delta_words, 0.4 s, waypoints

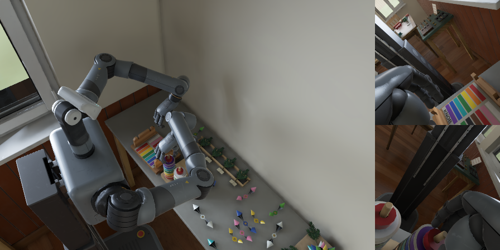R -96 1282 824, 0 100 0, -88 0 -47, 39, tips 17 19 124, 26 75 125, 6 74 125, -15 75 121. L -124 1240 1023, 0 100 0, 78 0 62, 44, tips 16 -17 123, 26 -77 124, 6 -77 125, -15 -77 121. Camera 1479, 0 78 62, 100 1 0

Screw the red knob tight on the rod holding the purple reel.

R left 1 up 1 ccw 14 close 14t500507500i499493500m500493500r500493500 L right 0t500500500i500500500m500500500r500500500
